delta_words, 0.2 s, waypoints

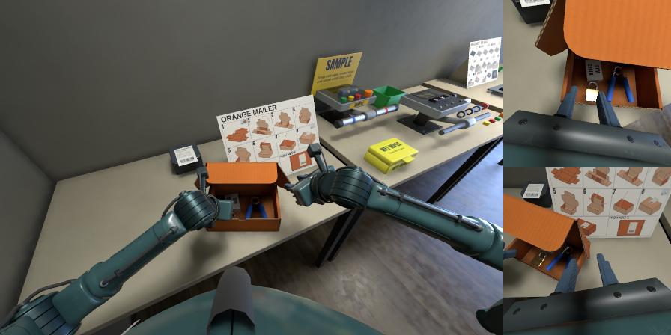R 123 421 386, -29 67 68, 82 -19 54, 36. L -98 488 351, 5 79 60, 99 2 -11, 36. Base. Head -4 43. Camera 610, 0 68 73, 100 0 0

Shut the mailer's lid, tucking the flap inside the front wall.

R right 0 tipaway 0 L left 37 up 26 near 12 tipaway 1 cw 12 tipleft 2
